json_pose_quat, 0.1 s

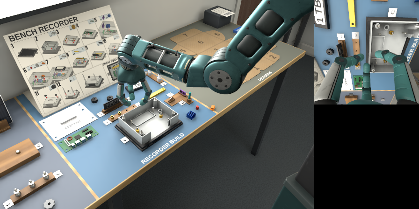R 468 208 879, -1 -1 -100, -97 23 1, 29, tips 0 -16 153, 28 16 153, -17 10 152. Base. Camera -226 462 1486, 68 -34 -65, -44 -90 1
{"arm": {"position": [0.468, 0.208, 0.879], "rotation": [0.009, 0.622, -0.783, 0.000], "gripper": 0.029, "thumb": [0.000, -0.016, 0.153], "index": [0.028, 0.016, 0.153], "middle": [-0.017, 0.010, 0.152]}, "base": [0.000, 0.000, 0.000]}

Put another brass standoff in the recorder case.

{"arm": {"position": [0.483, 0.233, 0.872], "rotation": [0.002, 0.723, -0.691, 0.001], "index": [0.029, 0.017, 0.153]}}
